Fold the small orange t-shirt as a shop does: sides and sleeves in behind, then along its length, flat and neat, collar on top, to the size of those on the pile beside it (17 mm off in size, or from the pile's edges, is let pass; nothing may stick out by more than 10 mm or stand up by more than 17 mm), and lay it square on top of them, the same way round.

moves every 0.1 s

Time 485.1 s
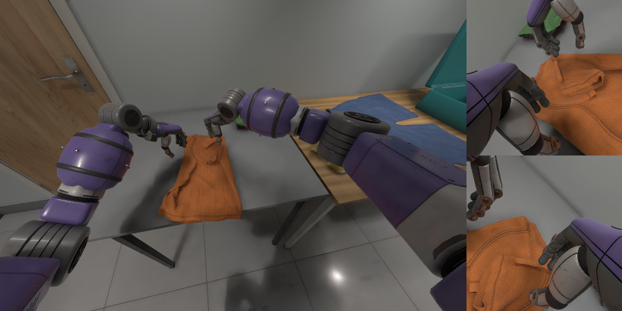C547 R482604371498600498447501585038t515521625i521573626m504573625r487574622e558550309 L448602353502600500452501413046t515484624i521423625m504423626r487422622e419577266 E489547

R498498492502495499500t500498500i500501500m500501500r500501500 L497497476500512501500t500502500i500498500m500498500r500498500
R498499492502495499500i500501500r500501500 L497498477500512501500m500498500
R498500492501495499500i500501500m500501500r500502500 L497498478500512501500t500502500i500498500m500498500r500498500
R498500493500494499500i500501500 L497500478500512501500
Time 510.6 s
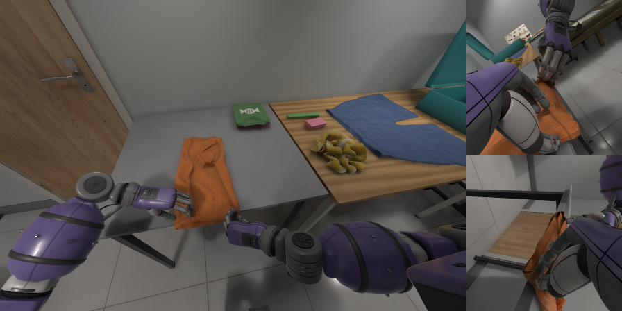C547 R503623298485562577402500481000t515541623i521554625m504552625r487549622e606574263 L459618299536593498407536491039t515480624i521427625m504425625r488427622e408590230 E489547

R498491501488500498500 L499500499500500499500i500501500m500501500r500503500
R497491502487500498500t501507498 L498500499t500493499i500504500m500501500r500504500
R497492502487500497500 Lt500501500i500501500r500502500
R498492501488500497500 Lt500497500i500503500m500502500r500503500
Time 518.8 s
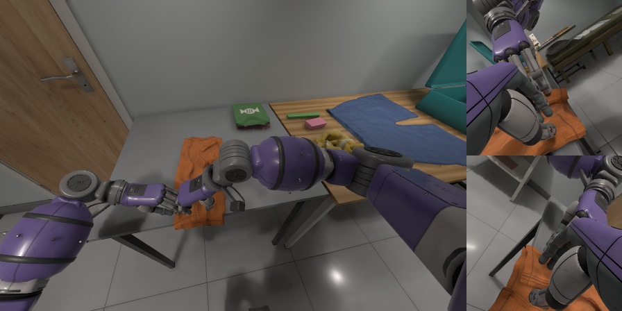C547 R475608300499600506400499491039t515520624i521574626m505574625r487574621e573564299 L455613300544590500411543489009t515465624i521440626m504443625r488440622e406589229 E489547

R501491518499504499500r500506501e500490505 L501491502500501504500
R503492525499507499500i500499500m499500500r500504501e501491504 L501493502500501504500
R504492533499511499500m498502500r500499500 L502494501500501504500m501495501
R505493532498511499500t500501500r500495500 L501495504500501504500
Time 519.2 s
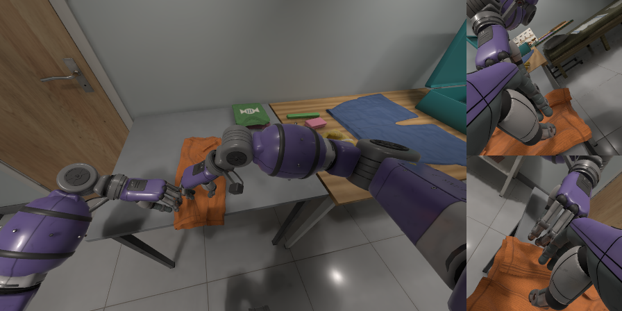C547 R476605310500600505400500501038t515520624i521573626m504573625r487578622e574561301 L455610301539592499408539489011t515465624i521440626m504438626r488440622e405588231 E489547

R506492534498511500500m499500500 L499496506500501504500m500501499
R507493536498512500500i500499500r500498500 L498496507500500504500t500501500m500502499
R507494535498512500500m500499500r500498500 L499496508500500504500
R506495534498512500500r500498500 L499496509500500505500r500499500
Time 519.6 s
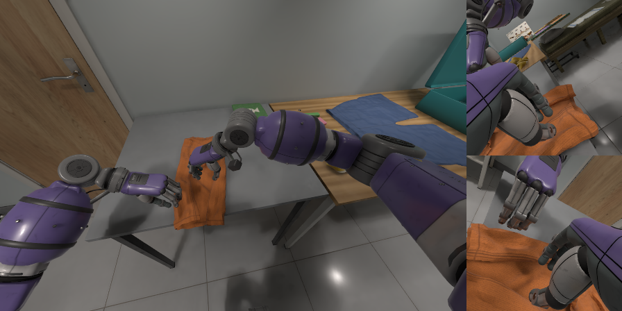C547 R479602325500600502402500519037t515521624i521572626m504573625r487574622e574559302 L454609304533594499406533490011t515466624i521440626m504439625r488440622e405586235 E489547

R504497533498511500500t500501500 L499496510499499505500
R502498530499509500500t501500500i500499500r500498500 L499497511499499505500t500501500i500499500
R501499528500509501500t501505499i500497499m500499499 L498497511500500505500
R500500528501509501500t500502500i500498500m500498500 L498496512500500505500
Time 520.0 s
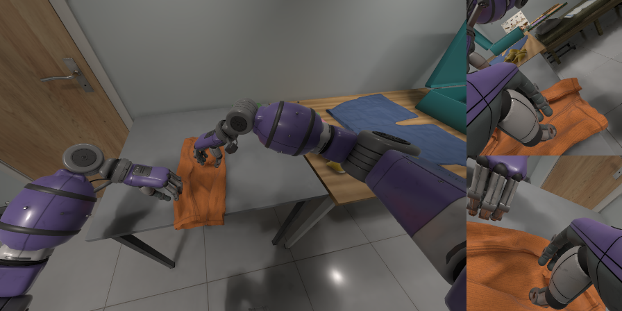C547 R480601337500600500405500531034t515522624i521571625m504572625r487572622e572558303 L453607308527596498404527489012t515467624i521440626m504439625r488439622e405584240 E489547

R499502528501509501500t500503500i500498500m500499500r500499500e493497504 L499497512499500505500
R498502528501508501500t500500501m500499500r500498500 L499498511499499505500m500499500r500499500
R498502529501508501500t500502500i500499500 L499498511500499505500
R498501529501509502500t500506499i500496500m500498500r500498500 L499497511500500504500t500501500i500499500
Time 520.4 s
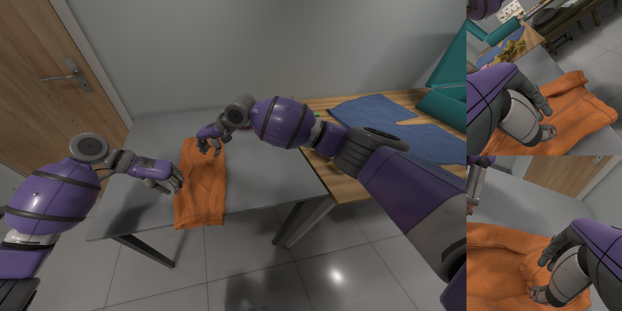C547 R479602351498600501410498544030t515525624i521569625m504571625r488570622e568557305 L452606314519598497402518488013t515467624i521439626m504439625r488438622e406582246 E489547

R498502528501509501500t500501500i499500500m500501500 L499497511500500504500
R497503527501508501500t500504499i500498499m500499500r500499500 L499498510499500504500
R497502525501507501500t500498500i500501500m500498500 L499499509499500504500
R498502523501507501500t500501500i500498500m500499500r500499500 L499499508500500503500r500499500
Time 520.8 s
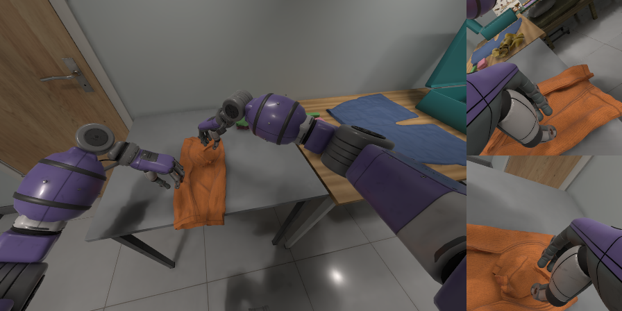C547 R478603362497600502416496554026t515528624i521567625m504569625r488569622e562557306 L452605318513599496402513488014t515468624i521439626m504439625r488438622e407580251 E489547

R498502520501506501500t500505499i500497500m500499500 L500499507500499502500
R498502516501505501500t500499500i500501500 L500499506500499502500
R498501511501503500500t500502500i500499500m500498500 L500499504500500502500
R499500507501502500500t500496501i500501500
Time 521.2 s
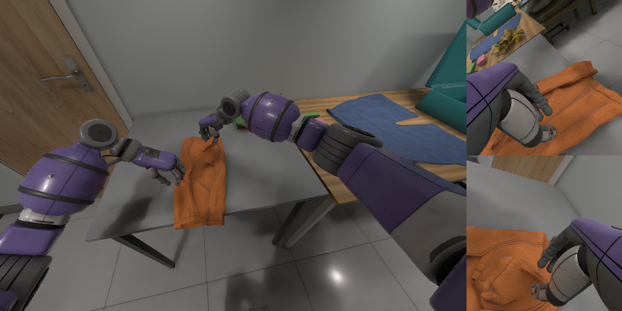C547 R477603368496600503420495559023t515529624i521566625m504568625r488568622e557556307 L452605320511599496401510487014t515468624i521438626m504439625r488437622e408579254 E489547

R500500503
hold
hold
L499501502500499499500
R500500499500499500500i500501500 L499503504501499498500i500501500r500501500
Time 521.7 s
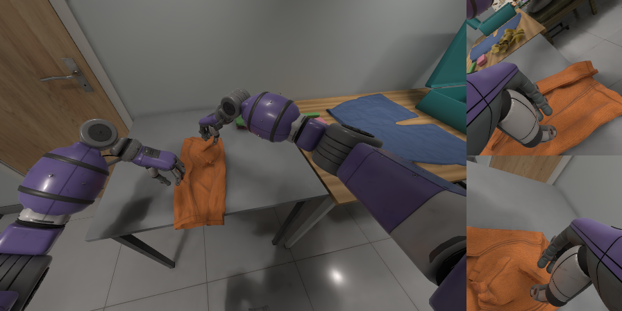C547 R477603369496600503420495560025t515526624i521566625m504567625r488568622e557556307 L451605320511599496401510487014t515468624i521438626m504439625r488437622e408579254 E489547

R500500499500497500500 L498505505501498496500t500499500m500501500
R500500498500496501500t500499500i500501500m500501500r500501500 L498506507501497494500t500498500i500502500m500502500r500502500
R500500498499495501500 L498507509501496493500t500496499i500503499m500501500
R500500497499494501500t500498500i500502500m500502500r500502500 L498509510501496492500t500499500i500502500m500502500r500502500
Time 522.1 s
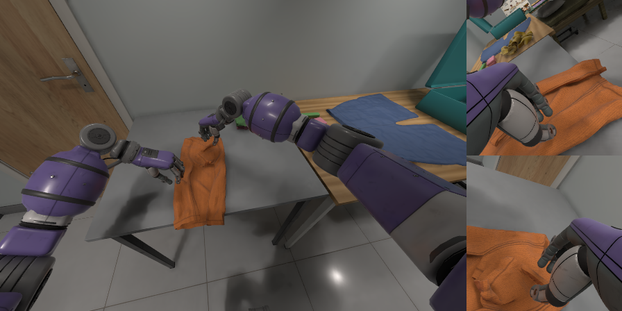C547 R477603368495600502417494555027t515526624i521568625m504568625r488568622e557557307 L451607323519598498403518483011t515466624i521441625m504440625r488439622e409580253 E489547

R500499496500493501500 L497509510502496492500t500498500i500502500m500501500
R501500496500492501500t500498500i500502500m500502500r500502500 L497509508502496493500t501495499i500504499m500502499r500502500
R501500496499491500500 L498509507501497495500t500501500i500501500m500501500r500501500
R501501496499491500500t500498500i500502500m500502500r500502500 L499509505501498497500t500501500i500499500
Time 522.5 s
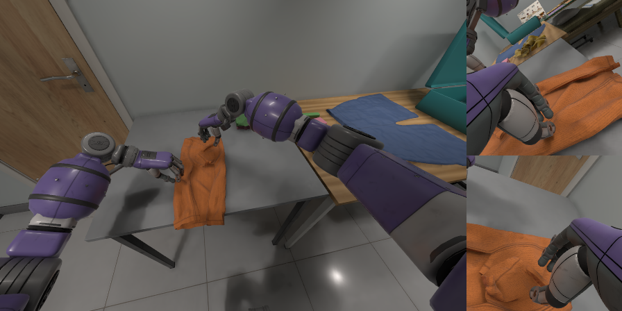C547 R478603366493600502412493547031t515524624i521570625m504570625r488570622e557557307 L450611327529596501406528479005t516463624i521444625m504441625r488441622e411582253 E489547

R500500496499491501500r500501500e499497501 L499509503501498498500
R500500495499491501500t500498500i500502500m500502500r500502500 L499509501t500500501
R500499495500491501500r500501500 L500509501t500498500i500502500m500501500
R500500495499490501500t500498500i500502500r500502500 L500510501t500499500i500500501m500501500
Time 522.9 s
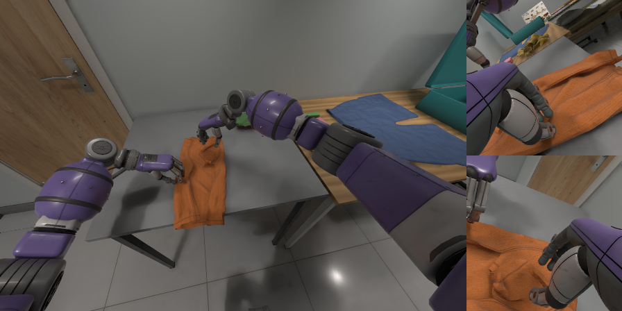C547 R478603364492600500406493532035t515522624i521572625m504572625r487573622e557556307 L450615328531595502408531477007t515465624i521442625m504442625r488441622e412583253 E489547

R501501496499491501500m500501500 L500509501i500499500m499500500
R500500496499491501500t500498500m500501500 L500508501500500499500i500499500m500499500
R500500496499492501500m500501500r500501500 L500506501
R500500497500493501500i500501500m500501500 L500504501t500502500i500499500
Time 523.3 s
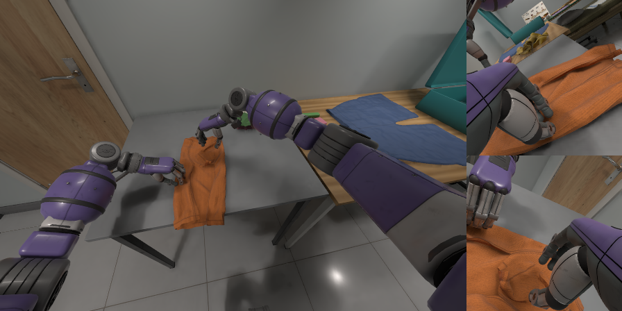C547 R478603362491600497402492520038t515520624i521573625m504573625r487574622e555557307 L450619329532595502408532477007t515464624i521442625m504442625r488441622e413584253 E489547

R500500497500493501500t500499500m500501500 L501502501500500502500
R500500497499494500500m500501500r500501500 L502501500499500504500t500504500i500497500m500497500r500497500
R500500498499495500500 L503500501498500506500
R499500498500495500500t500499500i500501500m500501500 L504500501498500508500t500504501i500497500m500497500r500497500
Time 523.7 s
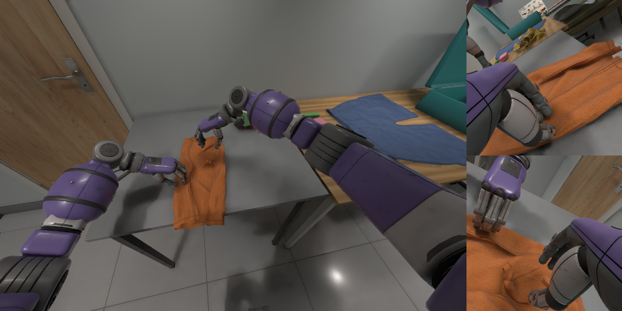C547 R478603361491599495401491511040t515519624i521574625m504574625r487575622e553557307 L451619329527596501406526477012t515467624i521439625m504439625r488439622e413583254 E489547

R500501499500496500500 L505500501498500510500t500506501i500496500m500496500r500496500
R500501498500496500500m500501500r500501500 L505500501498500510500i500497500m500497500
R499501498500495500500 L505500501498500508500t500507500i500495500m500495500r500495500
R499501498500495500500t500499500i500501500 L505500501499500506500t500504500i500498500m500498500r500498500
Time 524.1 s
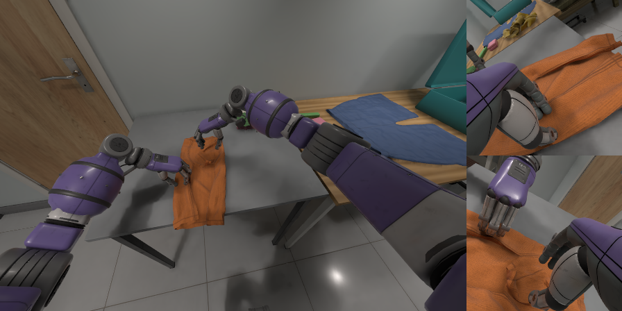C547 R477604360491599495400491504041t515519624i521575625m504575625r487576622e551556307 L452619329513599498404512476022t515472625i521435625m504435625r488435622e414582256 E489547

R499501499500496500500 L504500501499500504500t500508499i500495500m500495500r500495500
R500502499500496500500m500501500r500501500 L504500501499500503500t500505500i500498500m500498500r500498500
R499502498500496500500 L504501501499500502500t500507500i500494500m500494500r500494500
R499502498500496500500t500499500 L504500501500500502500t500501500i500496500m500496500r500497500
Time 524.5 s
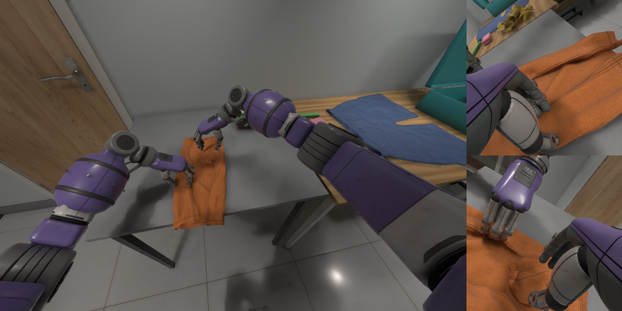C547 R477604359491599494400491498043t515518624i521576625m504576625r487577622e549556307 L454620330508600497403507476033t515479624i521431625m504431625r488430622e415582257 E489547

R500502499500496500500 L503500501500500502500t500505500i500493500m500493500r500493500
R500502499500497499500 L503500501t501502500i500497500m500497500r500497500
R499502498500497499500 L504501501499500501500t500506500i500494500m500494500r500494500
R500502499500497500500i500501500 L504501500499501502500t500502500i500498500m500498500r500498500
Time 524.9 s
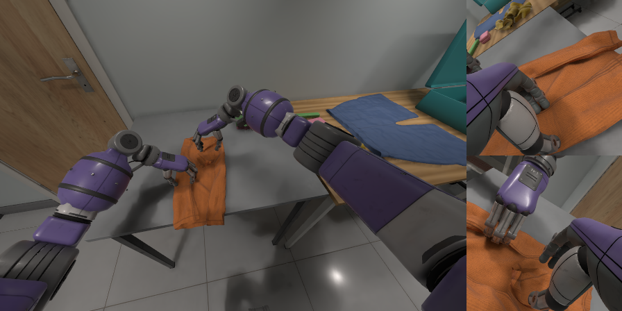C547 R477605359492600494401492492044t514517624i521576625m504576625r487577622e547556307 L455620330506600496403505476043t515483624i521425625m504425625r488424622e415581258 E489547

R500501499 L503500500t500505500i500495500m500495500r500495500
R500501499500499500500 L502500501500500501500t500502500i500498500m500498500r500498500
R500501500500499500500 Lt500503500i500496500m500496500r500496500
R499501500500499500500 L501500500
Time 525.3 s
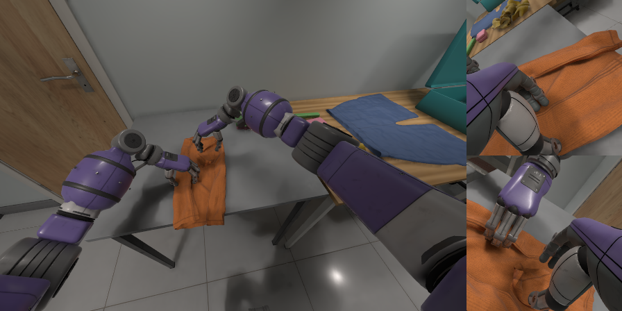C547 R477606358492599494401491490044t514517624i521577625m504576625r487577622e546556307 L456620330504600496403503477051t515486624i521421625m504420625r488420622e416581259 E489547

hold
hold
hold
R500503500
R500506500500500499500i500499500
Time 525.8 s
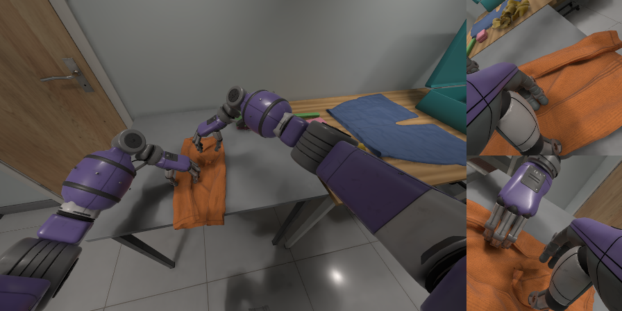C547 R477606358492599494401491490044t514517624i521577625m504576625r487577622e546556307 L456620330504600496403503477053t515487624i521419625m504418625r488418622e416581259 E489547

R499510500 L500501500500500501500
R498512501501500499500t501500500i500501500 L500502500
R498514501501500498500i500499500m500499500 L500502501499500501500
R499515501500500498500i500501500m501500500r500499500 L500502500499500502500
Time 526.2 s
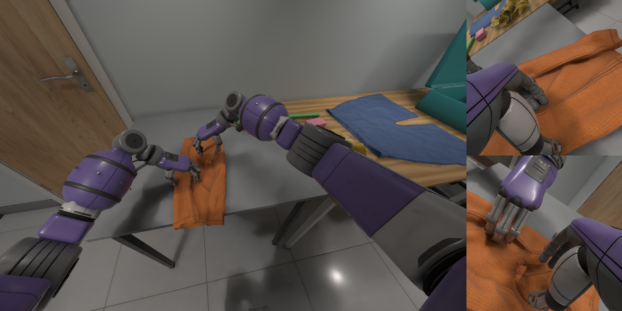C547 R476611359494600494401493490044t515517624i521577625m504576625r487577622e543557307 L456620330503600495403502476053t515487624i521419625m504418625r488418622e416581259 E489547

R499514501t500505500i500497500m500499500 Lt501501500
R499511501500500499500t500501500i500499500 L500501500500500501500
R499508501t500504500i500498500m500499500
R499506500t500499500i500500501
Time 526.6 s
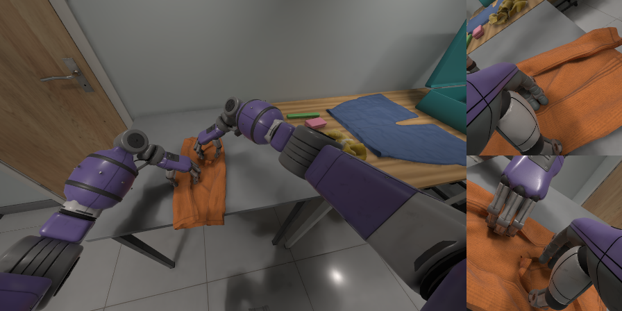C547 R476616359496600494401495490040t515520624i521575625m504575625r487576622e539557306 L456621330501600495403500476054t515487624i521419625m504418625r488418622e416581260 E489547

R500506500
R500505500r500499500
R499504500i500500499
R499504500i500499499m500499500 Lt500501501
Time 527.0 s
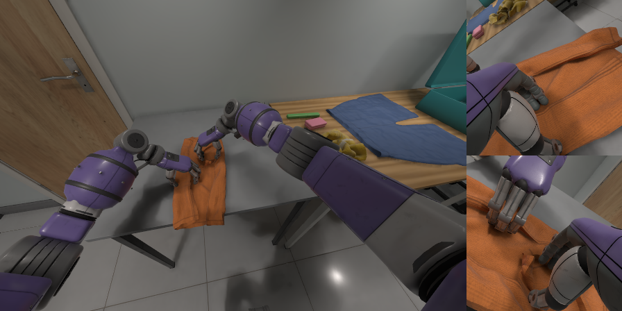C547 R476618359496600494401495490041t515519624i521575626m504575625r487575622e537558306 L456621330501600495403500476054t515487624i521419625m504418625r488418622e416581260 E489547

hold
R500502500
Ri500501500r500498500
Rt500505500i500498500m500499500r500494500
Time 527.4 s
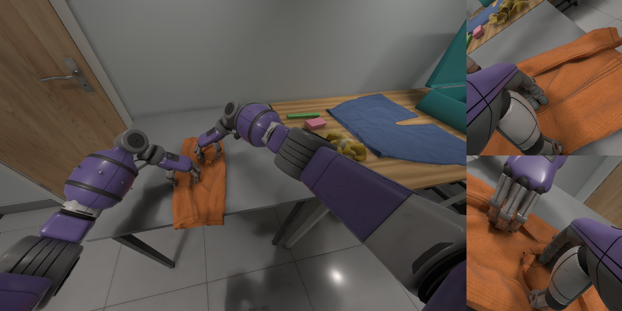C547 R476619359496600494401495489040t515519624i521574625m504574625r487575622e536558306 L456621330501600495403500476054t515488625i521419625m504418625r488418622e416581260 E489547

Rt500509499i500496500m500498500 Lt500501499
Rt501510498i500494499m500497499
Rt501508498i500495499m500496499r500497500
R499500500m500497500r500497500
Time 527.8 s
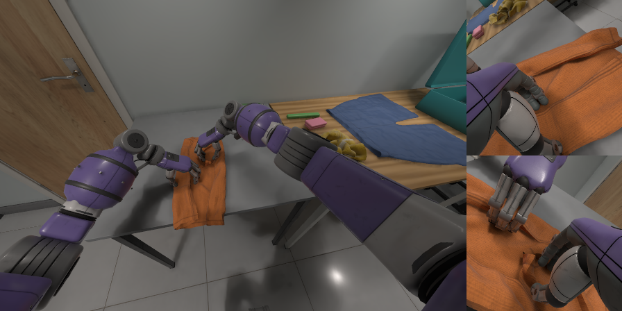C547 R476619359496600494401495490026t516529623i521569624m504571624r487569622e537558306 L456621330501600495403500476055t515488624i521419625m504418625r488418622e416581260 E489547

Rt500502500i500498500
Rt500502500i500498500m500498500r500498500 Lt501500500
Rt500503500i500497500r500498500
R499500499t500503500i500497500m500497500r500498500 Lt501499500
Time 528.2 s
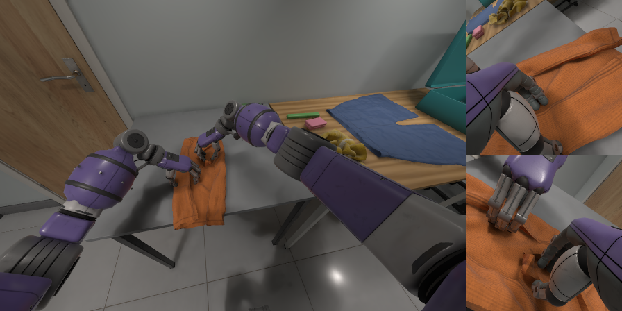C547 R475619359496600494401495490021t516531622i521566624m504569625r487566622e536558306 L456621330501600495403500476055t515489624i521419625m504418625r488418622e416581260 E489547

Rt500503500r500498500
R499500500t500503500i500498500m500497500r500498500
Rt500503500i500497500m500497500r500497500
R499499500 Lt500500501
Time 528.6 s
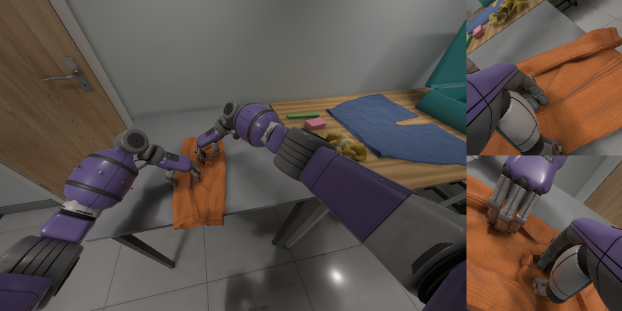C547 R475619359496600494401495490014t516535622i521563624m504565625r487563622e536558306 L456621330501600495403500476054t515488624i521419625m504418625r488418622e416581260 E489547

Rt500503500i500497500m500498500r500497500
Ri500497500m500498500r500497500
R499500500t500503499m500497499
Rt499503499i500497499r500497500
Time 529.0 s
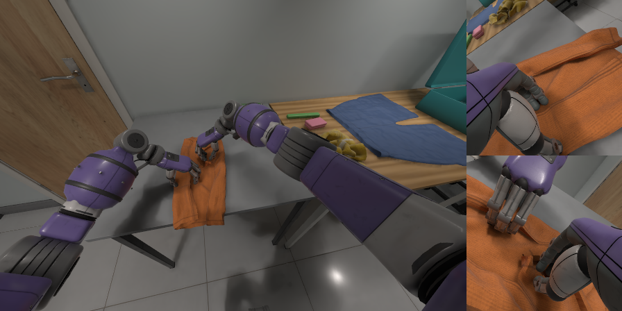C547 R475619359496600494401495490007t516538622i521559624m504562624r487559622e536558306 L456621330501600495403500476054t515488625i521419625m504418625r488418622e416581260 E489547

Rm500498500
Lt500500499
R499500499t500501500m500499500
Rm500499500
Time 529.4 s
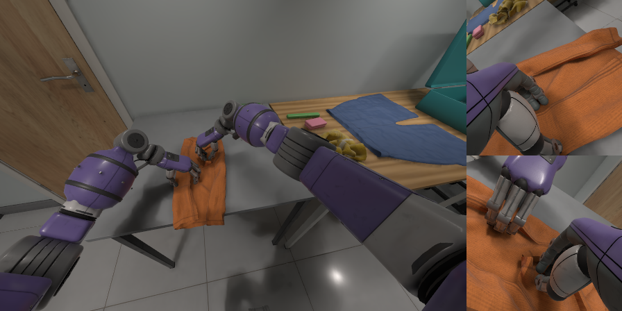C547 R474619359496600494401495490003t516541622i521557623m504560624r487557622e536558306 L456621330501600495403500476054t515487625i521419625m504418625r488418622e416581260 E489547

R500500500i500499500m500499500r500499500
Rt500501500m500499500
Rm500499500
Rt500501500i500499500m500499500r500499500
Rt500501500
Rm500499500
Rt500501500i500499500r500499500
Rm500499500 Lt500501501
R500498500t500501500
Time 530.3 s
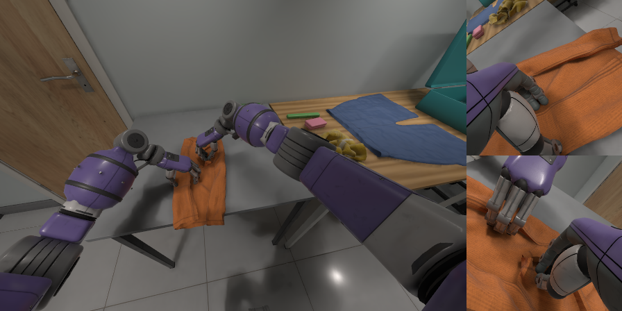C547 R474619359496600494401495490000t516543622i521556624m504558624r487555622e536558306 L456621330501600495403500476054t515488624i521419625m504418625r488418622e416581260 E489547

R500496500i500499500m500499500r500499500
R501494500t500502500i500498500
R501492500m500499500r500499500
R501491500m500499500r500499500
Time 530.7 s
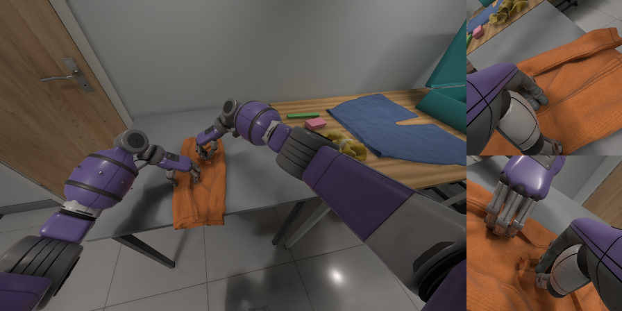C547 R475616359496600494401495490000t516543622i521555624m504557624r487554622e538558306 L456621330501600495403500476054t515488625i521419625m504418625r488418622e416581260 E489547

R500492500t499495502i500502501m500500501r500497500 Lt500500499
R500494500t499498502i500499501m500497501r500494500
R501495500r500498500
Rt500503501i500497501m500495500
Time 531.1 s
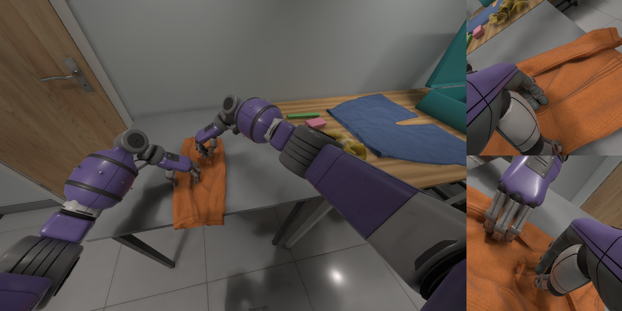C547 R475614359496600494401495490000t515541624i521555625m504554625r487550622e539557306 L456621330501600495403500476054t515488624i521419625m504418625r488418622e416581260 E489547

Ri500496500m500496500
R499500500t501503499i500499499m500499499
Rt501508497i499495498m500498499
Rt501507498i499496499
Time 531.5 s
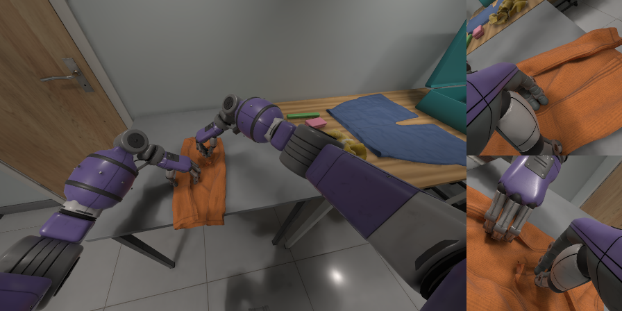C547 R475613359496600494401495490000t515542624i521553625m504552625r487551622e539557306 L456621330501600495403500476054t515488624i521419625m504418625r488418622e416581260 E489547

Rt500504499i500497499
Ri500497499 Lt500500501
R500500500500501500500m500499500 L500499500t500499501
R500499499500502500500t501500499i500499499m500501500r500502500 L500498500500500499500
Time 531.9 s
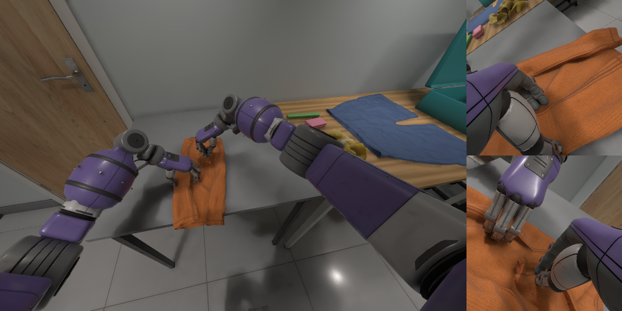C547 R475613359495600494401495490000t515543624i521553625m504551625r487551622e540557306 L456621330501600495403500476054t515488625i521419625m504418625r488418622e416581260 E489547

R501499499500504500500t500495500i500503500m500505500r500506500 L499496500501500498500t500497500i500502500m500501500r500505500
R501498498500507500500t500493500i500505500m500507500r500507500 L498493500501500497500t500493499i500504500m500502500r500506500
R501497497500509501500m500505500 L498491501501500496500t501489498i500507499m500504499
R501497497500511501500t500492500i500506500m500507500r500506500 L498491501501500496500t500501500i500499500m500501500r500498500
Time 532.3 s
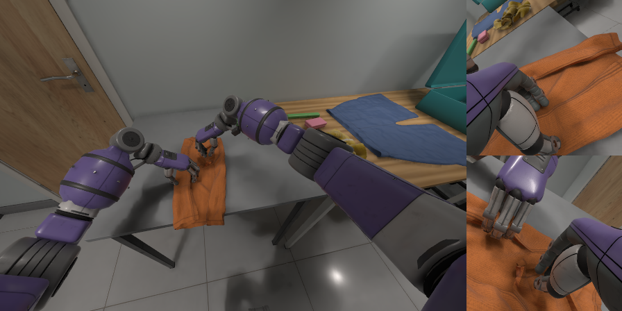C547 R475612358495600495400495498004t515538624i521557625m504557625r487557622e546560306 L456618330504600496403503477047t515483624i521422625m504420625r488423622e416581259 E489547

R501497496500512501500t500495500m500504500 L498491501501500496500t500504500i500499500m500501500r500497500
R500497496500512501500t500493500i500507500m500507500r500507500 L499492501501500495500
R500497497500511501500t501496500i500504500m500503500r500504500 L498493503501499495500t500501500i500501500m500502500r500501500
R501498497500510501500t501494500i500506500m500506500r500506500 L498495504501498495500
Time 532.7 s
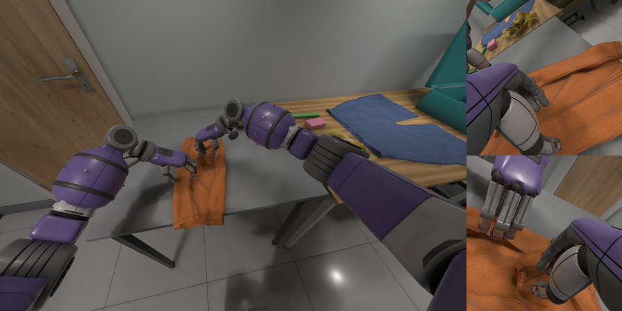C547 R475611356493600496402493517019t515530624i521564625m504564625r487565622e554562305 L455614331512599498404511476048t515484624i521422625m504422625r488421622e415581259 E489547

R501500497500510500500 L497495507501497495500m500500501r500503500
R500501497500509500500t500495500i500505500m500505500r500505500 L496495510501497495500t500495500i500503500m500501500
R500502497500509501500t500496500i500504500m500504500r500504500 L495495513502497495500t500498500i500502500m500502500r500502500
R500502497500509501500t500496500i500504500m500504500r500504500 L494496515502496495500i500501500m500501500r500503500
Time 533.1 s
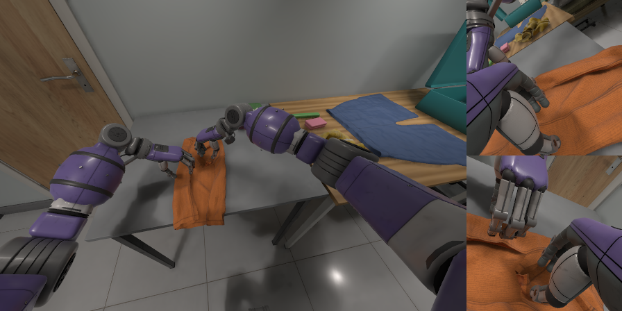C547 R475611355491600497405493531030t515524624i521570625m504570625r487570622e559564303 L454612335520598500406519472043t515481624i521424625m504423625r488424622e415580260 E489547

R500503497500509500500t500496500i500504500m500504500r500504500 L493496515502496495500t500495500i500503500m500503500r500505500
R500503498500508500500e507500499 L493497516502497495500t500496500i500505500m500505500
R500504497500507501500t500497500i500503500m500503500r500503500 L494497516502497495500t500496500m500505500r500505500
R500504498501507501500 L495498515502496495500t500497500i500504500m500505500
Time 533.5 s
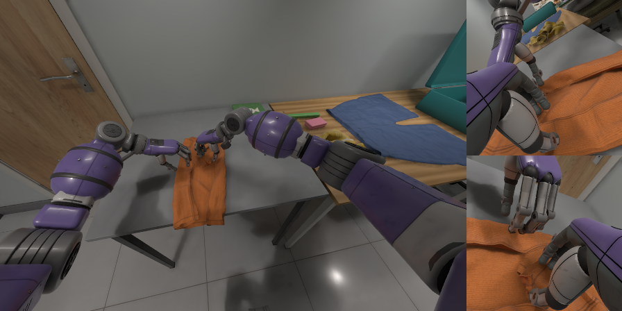C547 R475612354490600498410492542038t515520624i521574625m504574625r487575622e562564302 L452610342527596504409527468035t515478624i521429625m504428625r488429622e417578264 E489547

R500504498500506500500t500498500 L494498514502496495500t500497500i500505500m500505500r500504500
R499504498500504500500 L495499512502497495500t500497500
R499505499 L496500509502498496500t500496500i500504500m500504500r500503500
R500506500 L497501507501497497500t500496500
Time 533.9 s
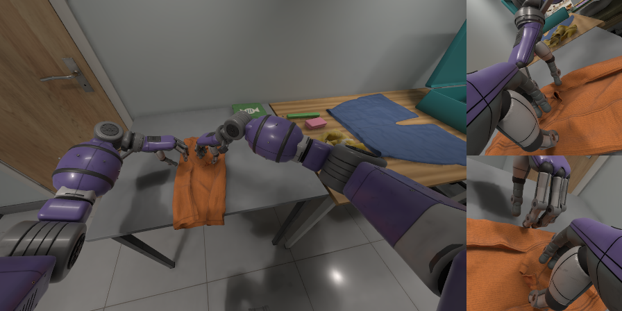C547 R475614353490599500413491548041t515519624i521575625m504575625r487576622e563566301 L450610347533594508413534465027t515475624i521433625m504433625r488433622e418576266 E489547

R500505500500500500500 L497502507501497497500t500497499r500503500
R500506500 L497504506502497497500t500499500i500502500m500502500
R500507500 L497505506502498497500t499497500i500504500m500504500r500504500
R500507500 L498507505501498497500
